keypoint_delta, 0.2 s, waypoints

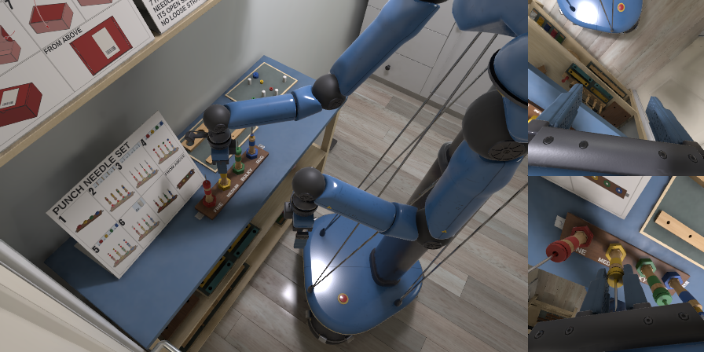R -103 1011 702, 0 100 0, -6 0 100, 24. L 121 960 466, 0 100 0, -1 0 -100, 94. Base. Camera 1143, 2 84 55, 100 -3 0

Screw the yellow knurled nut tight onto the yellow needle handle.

R501500500477501518522501482 L500500500 B500500500
